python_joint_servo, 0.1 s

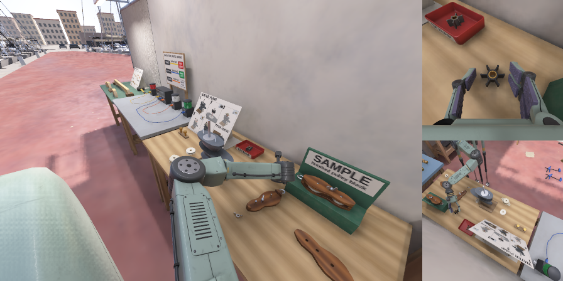R joints -65 94 103 102 -41 -62 98, 877 219 811, 67 35 -66, 46 -89 0, 66. Torso joints 618. Base. Head 41 32. Camera 223 59 1369, 64 56 -53, 66 -75 0
arm.servo_j([-1.136, 1.639, 1.790, 1.775, -0.719, -1.074, 1.706])
arm.gripper.move(0.066)
torso.move(0.618)
base.move(0.000, 0.000, 0.000)
head.move(0.719, 0.564)

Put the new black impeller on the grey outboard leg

arm.servo_j([-1.136, 1.638, 1.791, 1.777, -0.712, -1.075, 1.703])
arm.gripper.move(0.041)
head.move(0.718, 0.564)
